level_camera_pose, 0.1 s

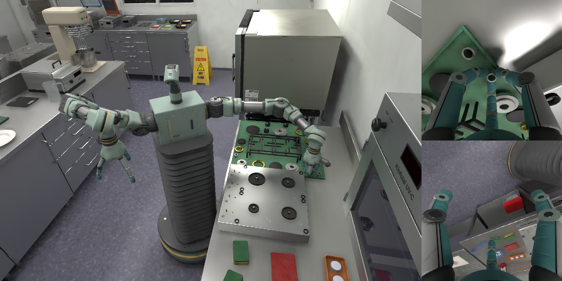R -402 727 790, 0 100 0, 94 0 35, 142, tips 0 -82 147, 71 41 147, -71 41 147. L 496 1051 1079, -1 100 0, -33 0 -94, 15, tips 0 16 146, 14 -8 146, -14 -8 146. Base. Camera 1080, -3 60 80, 100 5 0
R400682447500600500594500535142t500500500i500500500m500500500 L624763520499600500467500406015t500500500i500500500m500500500 B500500500

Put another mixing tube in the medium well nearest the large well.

L624762520499600500467500406000t500489493i485509490m515509490
